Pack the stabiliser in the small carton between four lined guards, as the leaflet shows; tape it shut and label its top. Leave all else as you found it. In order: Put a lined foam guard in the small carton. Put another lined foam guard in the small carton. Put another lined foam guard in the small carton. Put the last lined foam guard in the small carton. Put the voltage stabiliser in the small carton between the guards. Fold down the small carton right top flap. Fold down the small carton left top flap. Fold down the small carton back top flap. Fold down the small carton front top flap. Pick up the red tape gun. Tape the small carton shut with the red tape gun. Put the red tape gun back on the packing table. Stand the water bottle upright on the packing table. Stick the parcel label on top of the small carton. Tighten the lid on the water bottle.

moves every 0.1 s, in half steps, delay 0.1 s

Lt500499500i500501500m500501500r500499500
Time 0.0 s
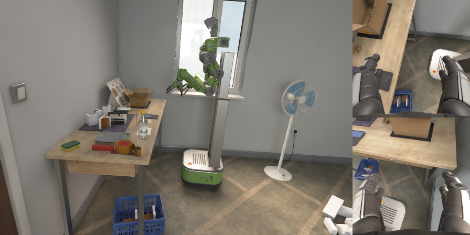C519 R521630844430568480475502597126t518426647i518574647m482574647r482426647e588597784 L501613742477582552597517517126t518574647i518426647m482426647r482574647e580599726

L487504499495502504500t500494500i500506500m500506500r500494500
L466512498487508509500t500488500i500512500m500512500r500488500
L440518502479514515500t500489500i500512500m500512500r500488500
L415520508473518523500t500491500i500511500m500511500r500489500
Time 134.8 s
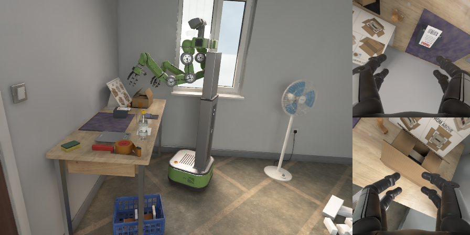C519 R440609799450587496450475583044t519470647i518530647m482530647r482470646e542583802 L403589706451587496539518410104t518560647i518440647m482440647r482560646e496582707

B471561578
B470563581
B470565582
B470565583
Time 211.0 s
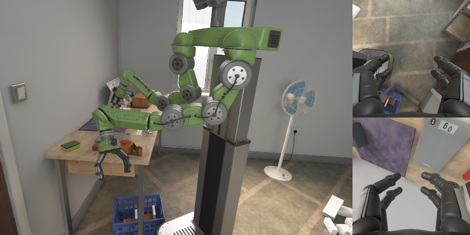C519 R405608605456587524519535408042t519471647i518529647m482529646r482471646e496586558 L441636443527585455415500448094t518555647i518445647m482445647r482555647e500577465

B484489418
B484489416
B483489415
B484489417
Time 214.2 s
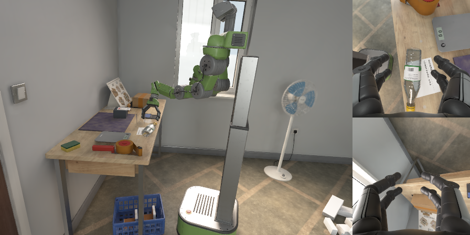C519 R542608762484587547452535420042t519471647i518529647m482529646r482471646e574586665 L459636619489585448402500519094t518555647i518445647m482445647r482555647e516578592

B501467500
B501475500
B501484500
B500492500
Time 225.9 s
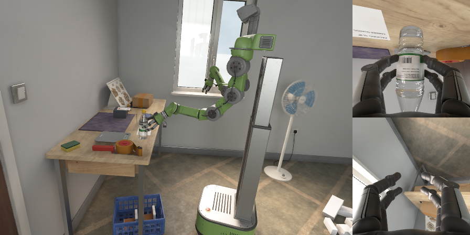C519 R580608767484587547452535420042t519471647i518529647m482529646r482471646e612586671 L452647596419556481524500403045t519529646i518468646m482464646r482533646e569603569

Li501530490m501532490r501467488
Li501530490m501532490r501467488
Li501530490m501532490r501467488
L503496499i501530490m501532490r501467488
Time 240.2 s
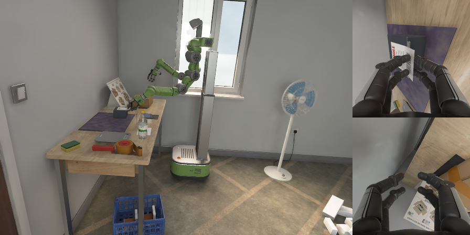C519 R424609885452587514539536415027t518478646i518521647m482522647r482478647e521587856 L401646703426567494567574506001t519508647i518491647m482489646r482509647e517602741

Lt500501500m500505500
Lt500497498i500506497m500503498r500496498
Lt500492497i500513496m500509496r500490495
Lt500488494i500518492m500515492r500484491
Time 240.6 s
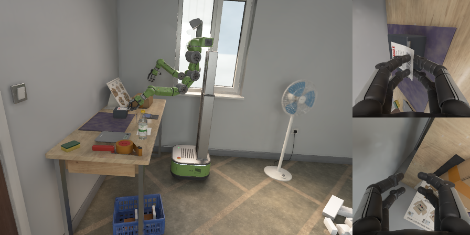C519 R424609885452587514539536415027t518478646i518521647m482522647r482478647e521587856 L401646703426567494567574506000t519508647i518492647m482491647r482507647e517602741

Lt500487494i500519491m500517492r500483491
R501500498 L504500500m500516492
R499500483500492496500 L511484502t500489495r500485492
R496498462500480488500 L518464502
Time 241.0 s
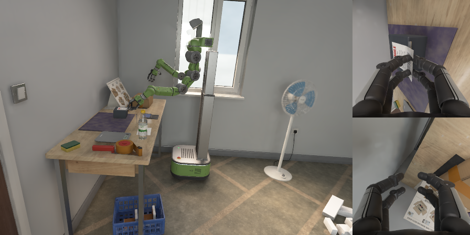C519 R424609884452587514540535415027t518478646i518521647m482522647r482478647e521587856 L401646703426567494566575506000t519505646i518493646m482492646r482505646e517601741

R492496441500468481500 L523442501i500519491
R492498426501460477500 L522426502r500487493
R489498420499456476500 L521412511
R487498419498454477500 L520406524499504497500
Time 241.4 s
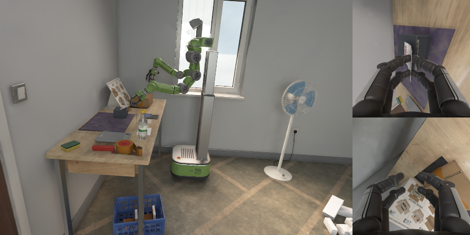C519 R422609871463593504563529428027t518478646i518521647m482522647r482478647e516583855 L406633704426567494567574506000t519505646i518494646m482493646r482504646e520600742

R486500418494452480500 L514418545499522490500
R486500418491452480500 L511438566499540483500
R487498419490452482500 L507454587499550478500
R487498419489452484500 L505464600501552477500
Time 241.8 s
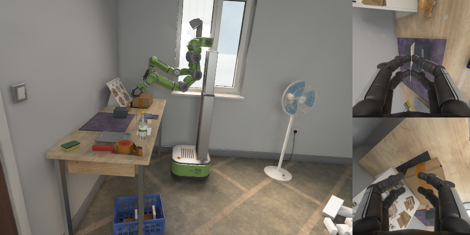C519 R419609853479597490588515454027t518478646i518521647m482522647r482478647e506577854 L409618715432573506572569493000t519505646i518494646m482493646r482504645e519596742

R489500420488454485500 L505472600503554483500
R489500424487456487500 L506478596507558488500
R492500438488464493500 L506484596510558492500
R494498456492476495500 L505484598511558493500i500518490m500514493r500487494
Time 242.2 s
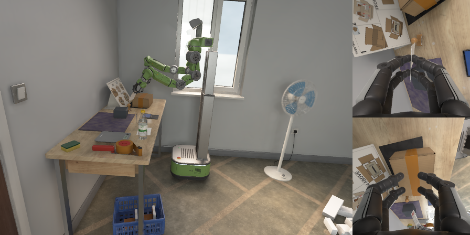C519 R416610834496597477599502487027t518478646i518521647m482522647r482478647e494569850 L410613739449579535570561463000t519505646i518494646m482493646r482504645e510589741

R499498478495488497500 L507486601513556494500
L507486601514556497500e457482504
L507492601518554505500e461490506
L505494600522552509500e465492506
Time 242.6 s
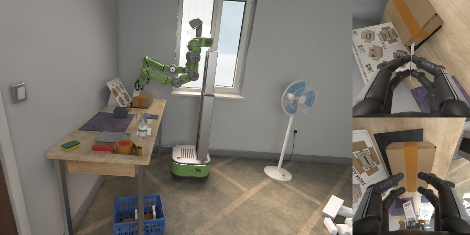C519 R416610831498597475600500493027t518478646i518521647m482522647r482478647e492568849 L411611757467576556555563446000t519505646i518494646m482493646r482504646e504586741

Re497498501 L506494599524552510500e462494507
L505498598526552512500
L505502600529548514500
L505504600530544516500
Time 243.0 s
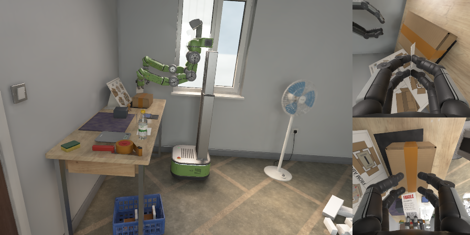C519 R416609832498597475600500492027t518478646i518521647m482522647r482478647e492568849 L412611781488560579526578444000t519505646i518494646m482493646r482504646e495585744

L506508599532540520500i500519490m500513494r500488495
L507512594532536520500
L506512577527528517500
L505508555520520513500
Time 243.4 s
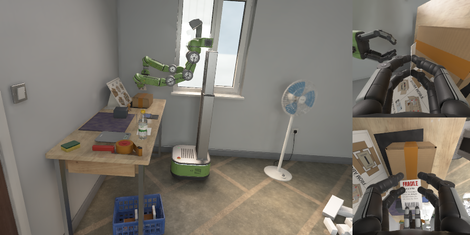C519 R416610832498597475600500492027t518478646i518521647m482522647r482478647e492568849 L414613799503544590504590456000t519505646i518494646m482493646r482504646e490585747

L505504529512510507500
hold
hold
hold
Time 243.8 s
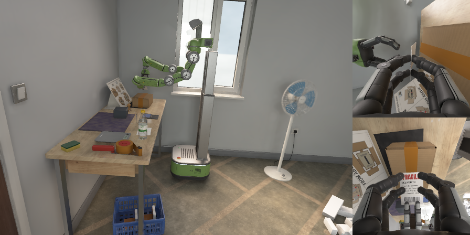C519 R416610832498597475600500492027t518478646i518521647m482522647r482478647e492568849 L414613804507537593497593463000t519505646i518494646m482493646r482504646e487585749

hold
L503520499e491486499
Re497492501 L503542499e491492499
L503550499t500489495i500520489
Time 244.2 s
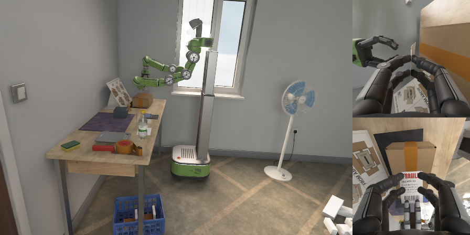C519 R416609832498597474600500492027t518478646i518521647m482522647r482478647e492568849 L414616804507537593497593463000t519505646i518494646m482493646r482504646e487585749

R504504498 L503548499
R501516487 L502540494497500501500
R503534473 L502534489494500501500
R501546465 L501528487492500502500
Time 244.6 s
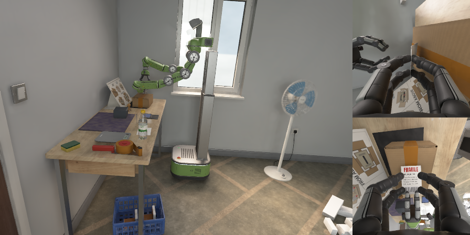C519 R416613829498597475600500492027t518478646i518521647m482522647r482478647e493569848 L414627803507538592497592462000t519505646i518494646m482493646r482504646e485585749

R501554461 L501526487490500501500
R500554460 L502520489486498500500
R500552462 L503514495480498502500
R501548468 L503510502475500503500
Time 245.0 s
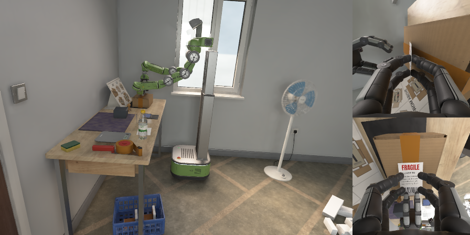C519 R415625821499597475600499492027t518478646i518521647m482522647r482478647e493575845 L414632800506548588497588453000t519505646i518494646m482493646r482504646e486586749

R501542477 L503508507470500502500
R501536484 L503504507473500502500
R502532489 L502502504480500502500i500521488r500489495
R502526494 L502500504
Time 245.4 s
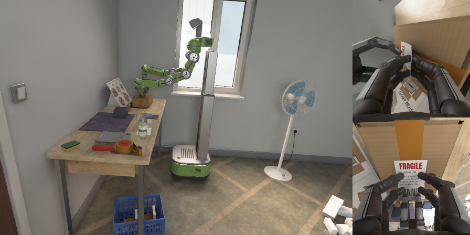C519 R415632817499597475600499492027t518478646i518521647m482522647r482478647e492577844 L414634801506562579496579439000t519505646i518494646m482493646r482504646e487586751

R502522497 L502500501496500500500
R503520499
R503518499 L503498499
R504516500
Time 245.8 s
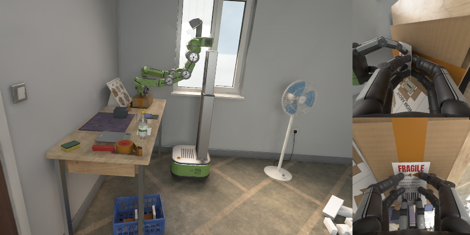C519 R415637816498597475600500492027t518479646i518522646m482522647r482478647e493579843 L414634801506564576496577436000t519505646i518494646m482493646r482505646e487586752

Lt500489494m500512495
hold
Ri500500501
Rt501498501 Lt500491496i500516492m500509496r500492497
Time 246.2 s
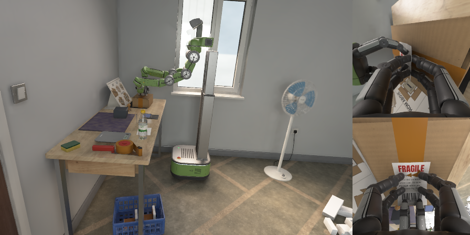C519 R415637816498597475600501492027t518479646i518522646m482522647r482478647e492580843 L414634801505564577496577436000t518505646i518494646m482493646r482505646e487585752

Lt500497499i500506498m500503499r500497499
Rt501498502 Lt500501500i500499500m500499500r500501500
Lt500501500i500499500m500499500r500501500
Rt501497502i500499502 Lt500502500i500498500m500498500r500502500
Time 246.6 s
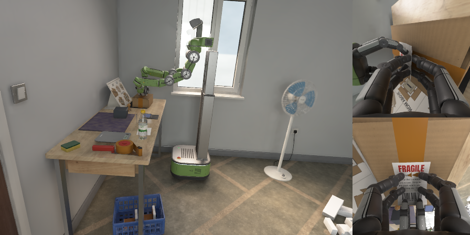C519 R415637816497597475600501492027t518479646i518523646m482522647r482478647e492580843 L414634801505564577496577436000t518506646i518493647m482492646r482506646e487586752

Lt500503500i500498500m500497500r500503500
Rt501496501 Lt500506500i500494500m500494500r500508500
Lt500513500i500489500m500489500r500515500
Rt501496501 Lt500514500m500491501r500515500
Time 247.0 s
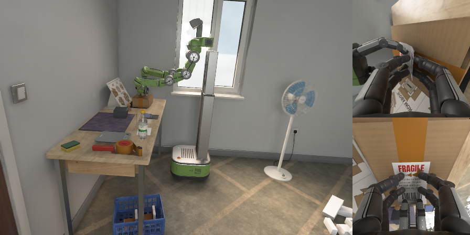C519 R415636816497597475600501492027t518479647i518522647m482522647r482478647e492579843 L414634801506564577496577436006t518511646i518489647m482488646r482511646e487585752

Lt500512500r500513500
Lm500498500r500508499
hold
Ri500500501 Lt500498499i500505498m500506498r500497499
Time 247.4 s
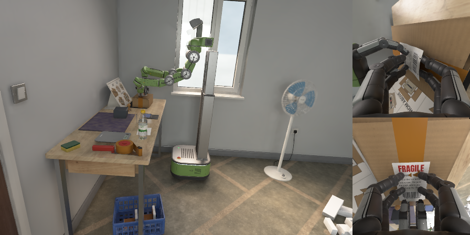C519 R415636816498597475600501492028t519478647i518522647m482522647r482478647e492579843 L414634802506564577495577436027t518524646i518481647m482481647r482523646e487585752

Lt500491498i500512496m500512496r500489497
Lt500487496i500517493m500517494r500483495
Lr500485495
L499498497t500494499i500507498m500507498r500491498
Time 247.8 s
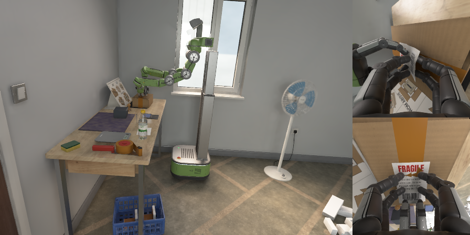C519 R415636816498597475600500492028t519478647i518522647m482522647r482478647e492579843 L414634802506564577496577436004t518514644i518494642m482494642r482511643e487586752

Rt500497501 L498498492t500499501i500500502m500500501r500498500
L500498486499500502500t500502501i500496503m500498502r500501501
L499498483t500501501i500497503m500498502r500502501
L498496477497500501500i500497502m500498502r500502501
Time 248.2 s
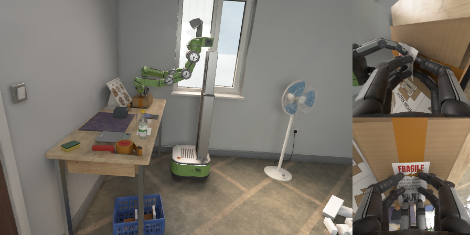C519 R415636816498597475600500492028t518478647i518522647m482522647r482478647e492579843 L414634800505564576495577436004t518514645i518494643m482493644r482511644e488586752

L497494475t500501501i500497502m500497502r500502501
Ri500502501 L497494475497500501500
Lm500499501
Lt501500500
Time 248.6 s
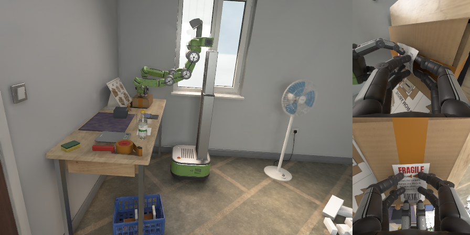C519 R414636816497597475600501492027t518478647i518521646m482522647r482478647e492579843 L414635798506565576495576435007t518514646i518492645m482491645r482512646e487585751

Ri500503501 Lt501502500i500492501m500493501r500504500
Lt500505500i500489501m500490501r500509500
Lr500510500
Ri500504501 Lr500505500
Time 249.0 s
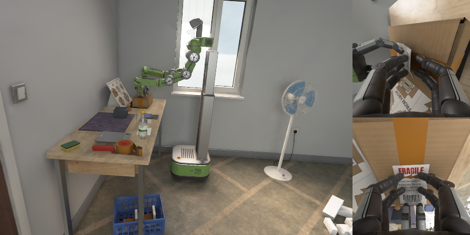C519 R414636816497597475600501492027t518477647i518521646m482522647r482478647e492580843 L414634796506565575495576435020t518519646i518483646m482483647r482519646e487585750

hold
Lm500499500r500499500
Ri500504501
hold
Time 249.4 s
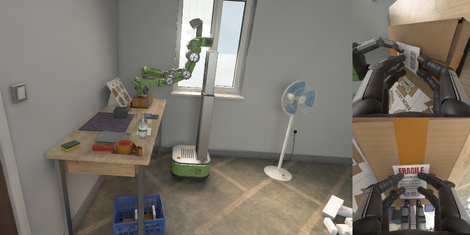C519 R414637816497597475600501492027t518478647i518521646m482522647r482478647e493580843 L414634796505565575495576435023t518519646i518481646m482481647r482520646e487585750

Rt501498501i500505502 L499496490497500501500
L498488473490500501500
L497470456478500501500
Ri500505502 L497450448463500503500
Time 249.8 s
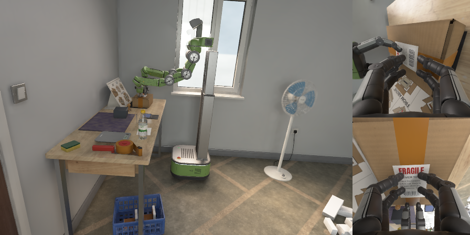C519 R414637816497597475600501492027t518478647i518521646m482522647r482478647e493580843 L413632792505569572495572431023t518519646i518481646m482481647r482520646e487585750

R506516494 L497440448454500506500
R507516478 L498440451453498511500
R505516463i500505502 L495454459457494520500
R503516454i500505502 L491472469464492531500
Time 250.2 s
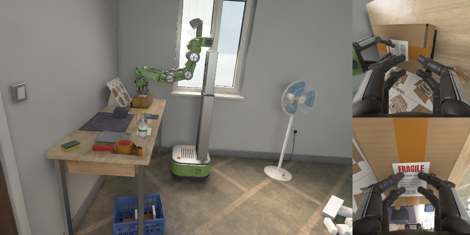C519 R414636814497597476600501492028t519478647i518522646m482522647r482478647e492579842 L412621781499588548492547412023t518520646i518481646m482481647r482520646e489580751

R503516450i500505502 L490486475468490539500
R503516450 L490490475469490542500
R503518450 L492490476471490543500
R504516453 L492490479472490541500
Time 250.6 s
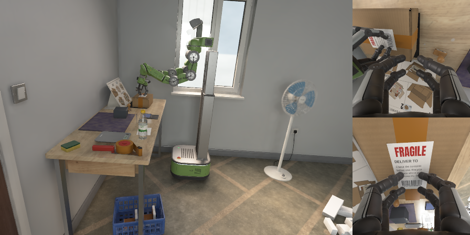C519 R413636805497597476600501492029t519478647i518523646m482522647r482478647e490578839 L409618775470592525489523403023t518520646i518481646m482481647r482520646e498586754

R504516455t499498501i500504502 L493492481476492534500
R503516457 L494494487483494527500
R503516476 L496498491489496517500
R506516509t499499500 L498500496495498508500
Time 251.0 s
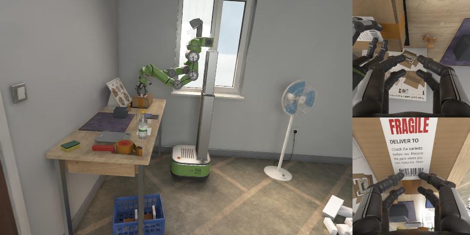C519 R413636796497597476600501492029t519478647i518523647m482522647r482478647e488577834 L407616771448585509491505400023t518520646i518481646m482481647r482520646e509594756

R509516534i500503502
R510518551 L502500501
R510516559
R510516563
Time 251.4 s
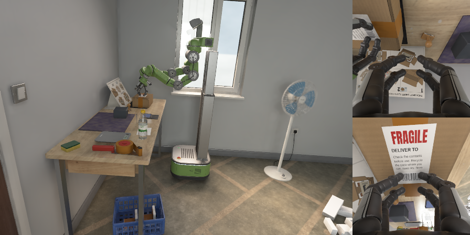C519 R413637802498597475600500492029t518477646i518522647m482522647r482478647e490578837 L407616770447584508492504400023t518520646i518481646m482481647r482520646e510595756

R511516561
R509516560t500500501
R510516556
R508516550
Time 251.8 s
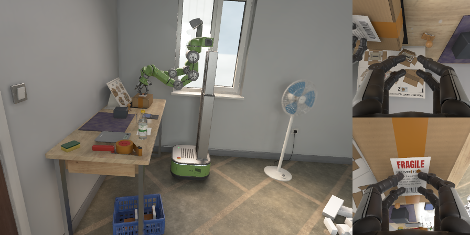C519 R414636815497597474600501492028t518478647i518522647m482522647r482478647e492579843 L407616770447584508492504400023t518520646i518481646m482481647r482520646e510595756

R510506540t501500500
R508486524
R505460515
R502432511i500501500
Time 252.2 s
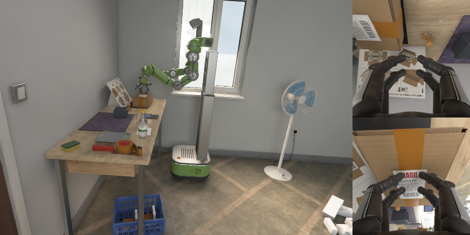C519 R415635820498597475600500492031t518478647i518525648m482522647r482478647e493579845 L407616770447585508492504400023t518520646i518481646m482481647r482520646e510595756

R505416515i500497499
R507408523i500497498
R505408529
R504412531
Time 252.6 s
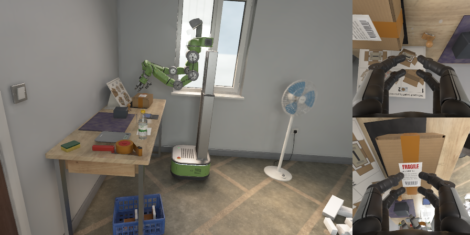C519 R416617824497597475600501492029t518478647i518523647m482522647r482478647e493573846 L407616770447585508492504400023t518520646i518481646m482481647r482520646e510595756

R503426525
R503444521
R503464514
R504482505
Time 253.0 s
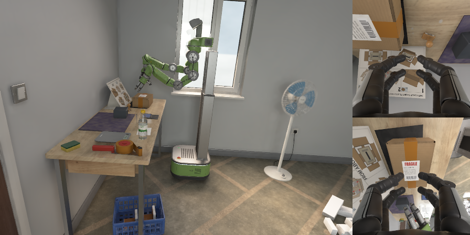C519 R416604829498597474600500492028t518478647i518522646m482522647r482478647e492564848 L407616771447585508492504400023t518520646i518481646m482481647r482520646e510595756

hold
hold
hold
R503502502501506506500t500495500i500505500m500506500r500494500 L506496475507488497500t500506500i500494500m500494500r500506500
R505506503504514509500t500489500i500511500m500511500r500489500 L513490449514474492500t500512500i500488500m500488500r500512500
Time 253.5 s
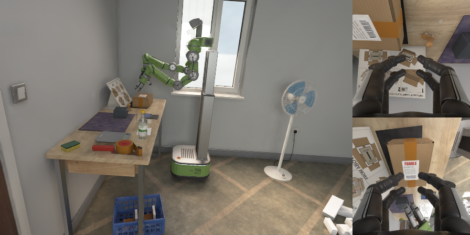C519 R416602829498597475600500492029t518478647i518522646m482522647r482478647e493563848 L407616770447585508492504400023t518520646i518480646m482481647r482520646e510595755

R508508505506524513500t500485500i500515500m500516500r500484500 L520484420520458487500t500516500i500483500m500483500r500517500
R511508505505530518500t500483500i500518500m500518500r500482500 L525482400525450483500t500515500i500484500m500484500r500516500
R511512505505534522500t500484500i500517500m500517500r500483500e527524498 L527482389528444482500e485484467
R510514506504536524500 L527482389528442482500
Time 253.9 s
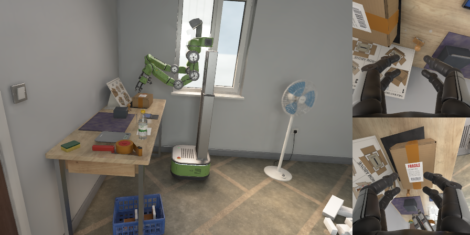C519 R417604830486597479597509477058t518463647i518536647m482537647r482463647e499569848 L410614755453588506519517403054t518535646i518465646m482465647r482535647e510592751

R512514507503538525500 L525482393523442482500
R512514507500538526500 L525482397521440482500
R509512508499534523500 L525480397520440484500m500499500
R509512508499528521500 L526480396521438482500
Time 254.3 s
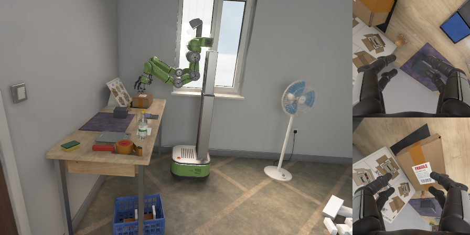C519 R418607832462592489582528450080t518452647i518548647m482548647r482452647e515579847 L417610730463593504564529429064t518540646i518460646m482460647r482540647e507586742

R507510504497520517500 L525480393521438482500
R505508503497514512500 L525480393518438483500
R502504504498508506500 L526482391515438484500
L525480393512438484500
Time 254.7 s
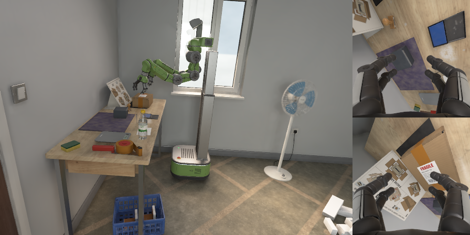C519 R418609833451587493571535439080t518452647i518548647m482548647r482452647e520582848 L421607710472596504589528464064t518540646i518460646m482460647r482540647e503578735

L525480393510436485500e477460450
L526480396509436486500e475460449
Re500496500 L526480398507436485500e475454446
Re498500499 L525480400508436484500e476448445
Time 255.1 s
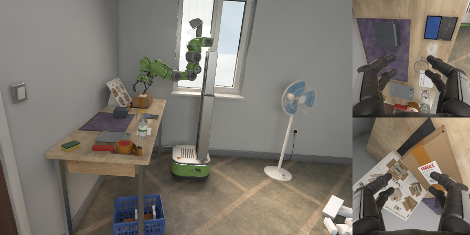C519 R418609833451587493570535438080t518452647i518548647m482548647r482452647e521582848 L427602684483598502597517516064t518540646i518460646m482460647r482540647e498566722

L525482397507436485500
L525480393503436488500
L525480393500438488500
L525480400499442487500
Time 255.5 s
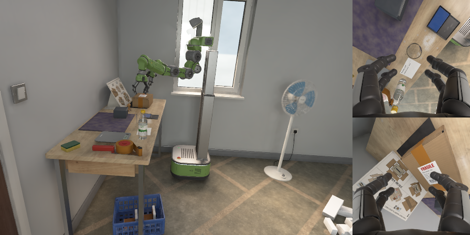C519 R418609833451587493570535438080t518452647i518548647m482548647r482452647e521583848 L432600664492600502584506554064t518540646i518460646m482460647r482540647e494557712

R503498502 L521482421498452489500
L515486446497466493500
L507492474497482498500
hold
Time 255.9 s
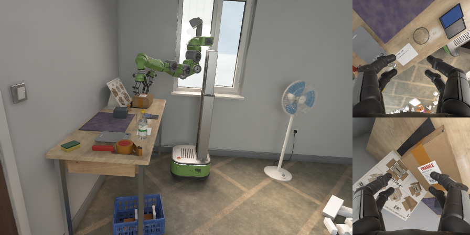C519 R418609833451587493570535438080t518452647i518548647m482548647r482452647e521583848 L436596647500600501560499580064t518540646i518460646m482460647r482540647e490546701

hold
hold
hold
L503498502500500500500
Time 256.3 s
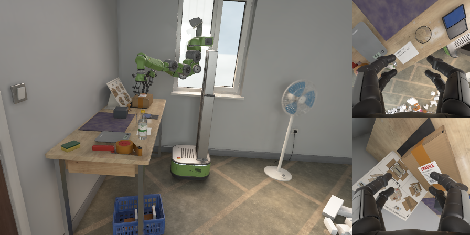C519 R419609833451587493570535438080t518452647i518548647m482548647r482452647e521582848 L436596646500600500558500582064t518540646i518460646m482460647r482540647e490545700

B500502500
B500511500
L502498501 B500524500
B499536500
